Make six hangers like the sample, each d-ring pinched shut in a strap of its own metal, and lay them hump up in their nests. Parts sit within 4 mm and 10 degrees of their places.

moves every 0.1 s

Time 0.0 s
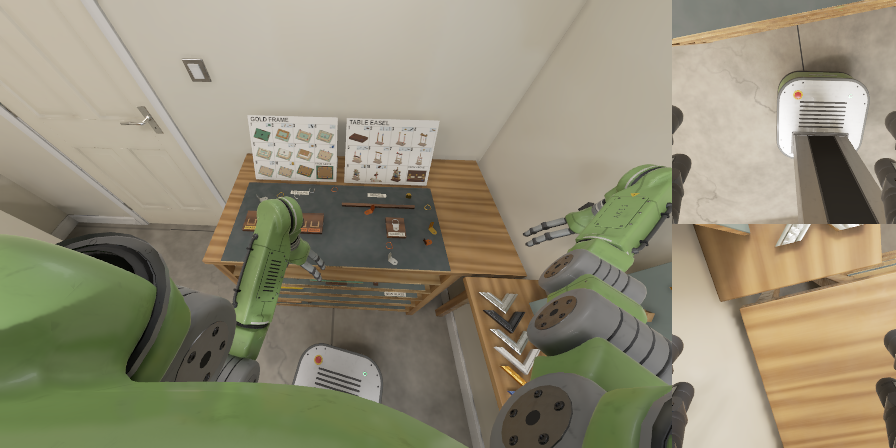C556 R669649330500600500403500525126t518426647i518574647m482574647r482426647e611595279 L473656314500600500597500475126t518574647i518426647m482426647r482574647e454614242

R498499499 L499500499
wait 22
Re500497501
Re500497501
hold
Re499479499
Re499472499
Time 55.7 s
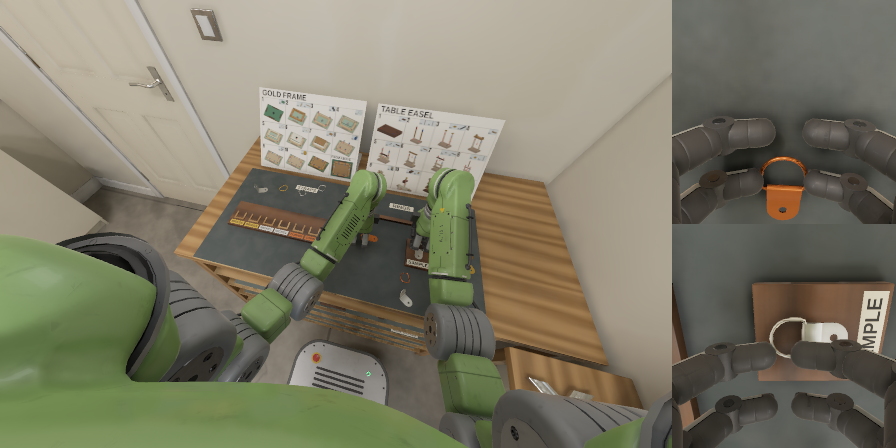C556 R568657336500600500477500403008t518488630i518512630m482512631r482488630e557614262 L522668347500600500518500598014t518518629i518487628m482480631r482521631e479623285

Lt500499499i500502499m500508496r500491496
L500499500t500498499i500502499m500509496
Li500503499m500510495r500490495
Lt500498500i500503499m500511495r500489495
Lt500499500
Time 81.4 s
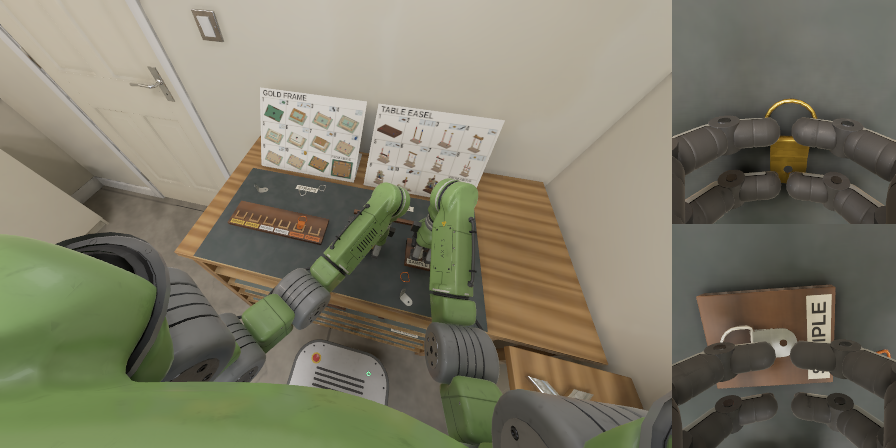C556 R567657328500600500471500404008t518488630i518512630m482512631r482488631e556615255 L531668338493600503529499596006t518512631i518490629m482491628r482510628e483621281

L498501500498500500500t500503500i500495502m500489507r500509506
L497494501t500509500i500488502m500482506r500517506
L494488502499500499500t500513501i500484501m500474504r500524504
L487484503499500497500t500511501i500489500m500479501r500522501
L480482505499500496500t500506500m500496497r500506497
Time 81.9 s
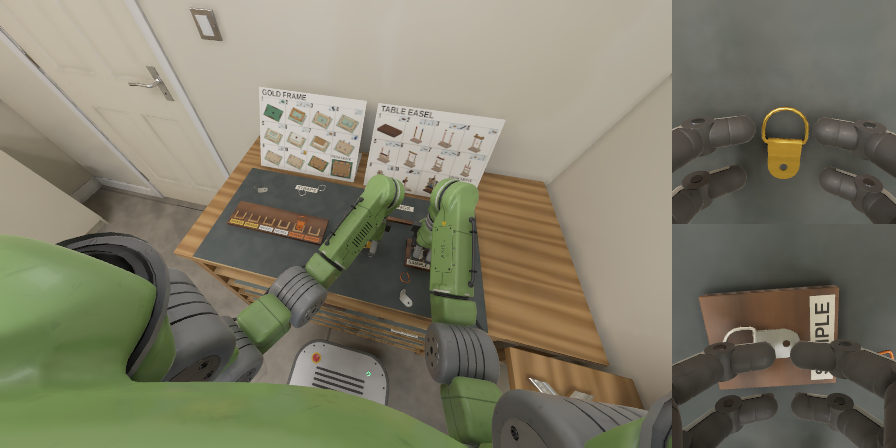C556 R566657327500600500471500404008t518488630i518512630m482512631r482488631e556615254 L527663339497600501529500596034t518525632i518475631m482466634r482533634e481619281

L479486505499500497500m500505497r500496497
L483491504499500498500m500507497r500493497
L490496503r500495499
L496499501500500500500
Lm500501500
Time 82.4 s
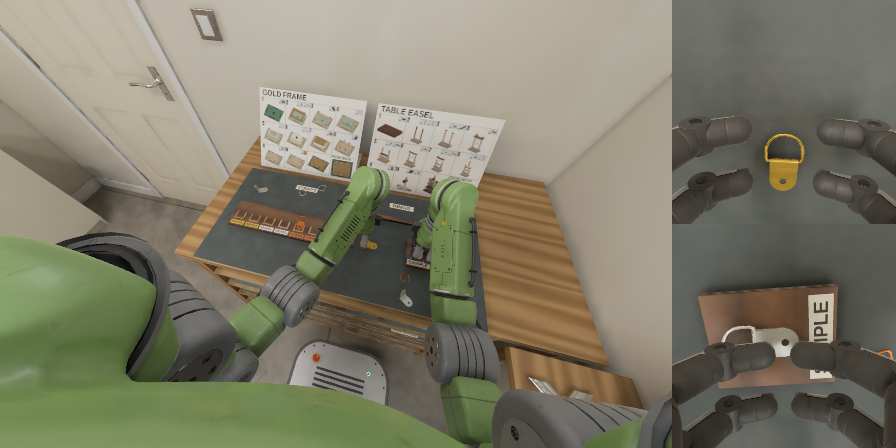C556 R566657327500600500471500404008t518488630i518512630m482512631r482488631e556615254 L522660341500600500529500596036t518526631i518474631m482473630r482527630e478618281

hold
L500500499
L500505499
L500512499500501500500
L499516499
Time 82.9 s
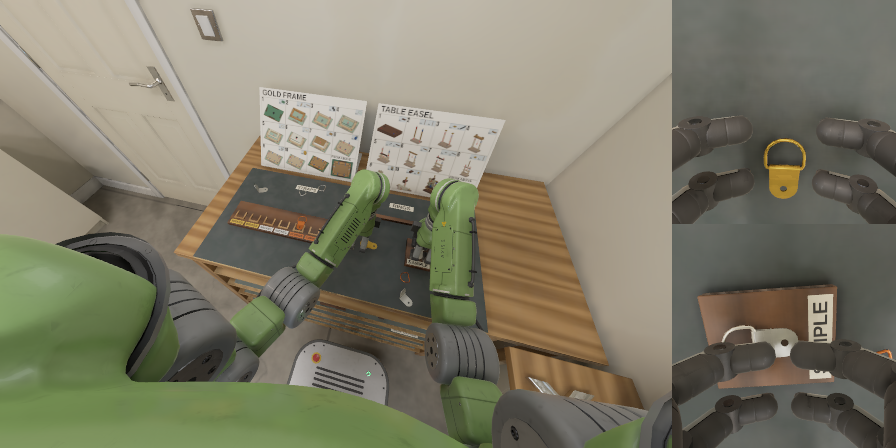C556 R566657327500600500471500404008t518488630i518512630m482512631r482488631e556615254 L522663341499600500530500596036t518526631i518474631m482474630r482526630e478619281

L499516500
L499512500
L500508500t500498499i500503499m500503500r500497500
L500504499t500492499i500506499m500505500r500495500
L500502499t500496500i500505500r500495500
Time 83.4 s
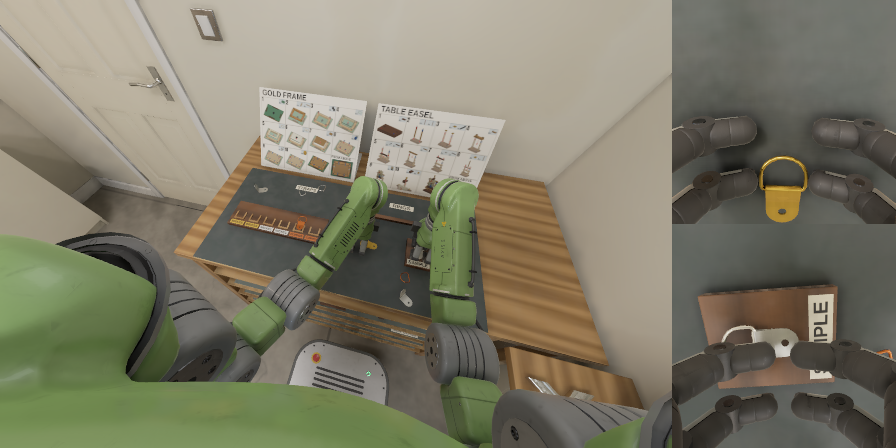C556 R566657327500600500471500404008t518488630i518512630m482512631r482488631e556615254 L522668341499600500530500595028t518521630i518477630m482477630r482523630e477622280

Lt500497500i500505500m500505500r500495500
Lt500499500i500505500m500505500r500495500
Lm500502500r500500501
L499500499t500498500i500503500m500499500r500501500
L499499499t500499500i500501500m500501499r500499499
Lt500500499i500503498m500504498r500495498
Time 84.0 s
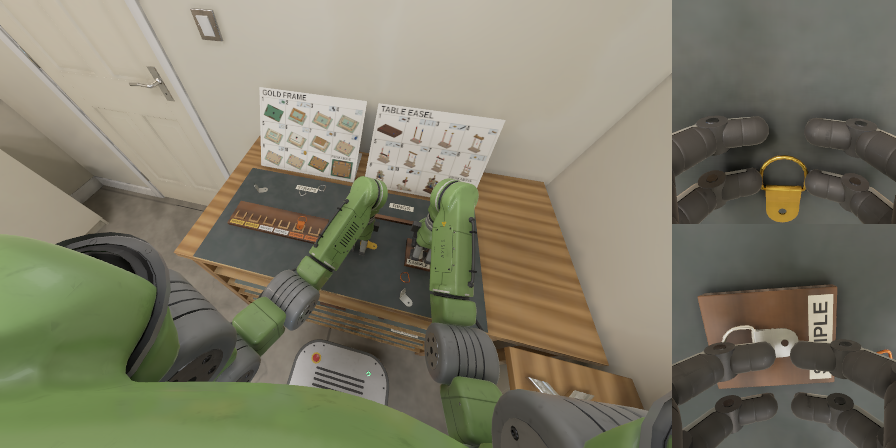C556 R566657327500600500471500404008t518488630i518512630m482512631r482488631e556615254 L522668341500600500530500595020t518519630i518483630m482479631r482522631e477622280

L499498500t500499499i500504498m500507498r500493498
L499497499t500498499i500506498m500508498r500492498
L500497499t500497499i500505498m500509497r500491497
Li500504498m500509496r500491496
Lt500498499i500503498m500510495r500490495
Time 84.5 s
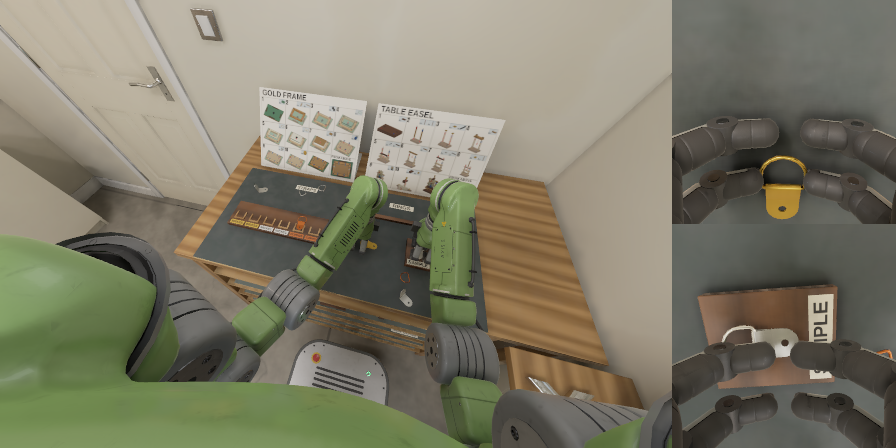C556 R566657327500600500471500404008t518488630i518512630m482512631r482488631e556615254 L522667341499600500530500595011t518516629i518489627m482479631r482521631e477622280

Lt500498499i500503499m500511495r500489495
L499498499
L499494499i500501500
L499488499t500501500i500499500m500510495r500490495
L500482500t500502502i500491504m500505499r500495499
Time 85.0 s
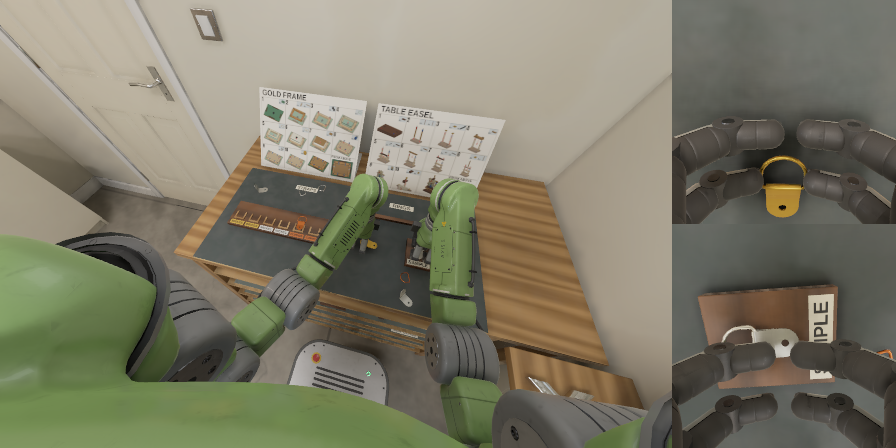C556 R566657327500600500471500404008t518488630i518512630m482512631r482488631e556615254 L522665341499600500530500595007t518515628i518492626m482479631r482521631e477621280

L500479500t500502503r500494499
L500479499m500506499
L499482499m500507498r500493498
L499489499m500508498r500492498
L499496499m500509497r500492497
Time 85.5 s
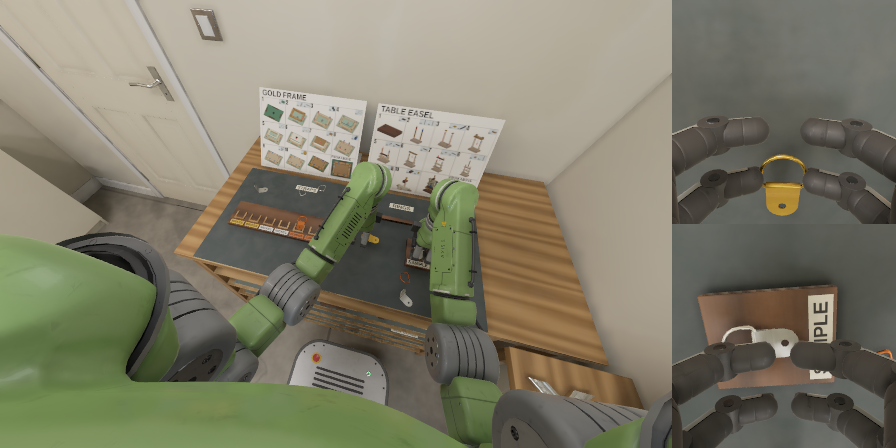C556 R566657327500600500471500404008t518488630i518512630m482512631r482488631e556615254 L522656341500600500530500595017t518517631i518483630m482480632r482520632e478616281

Lr500491497
Lm500510496r500490496
Lm500511495r500490495
Lr500489495 B500506500
Lm500512494r500488494 B501516500
B501528500
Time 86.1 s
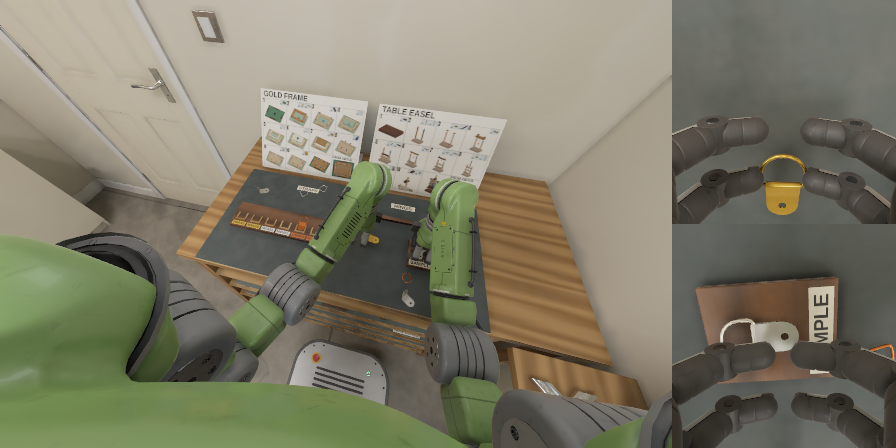C556 R565657328499600500471500404008t518488630i518512630m482512631r482488631e555615254 L521656341499600500530500595017t518517631i518483630m482480633r482520633e477616282

L495500501500501499500m500513493r500487493 B502539500
Lm500514493 B502549500
L496499500500500499500m500514492r500486492 B502557500
Lm500515492r500485492 B502562500
Lm500516491r500485491 B502565500
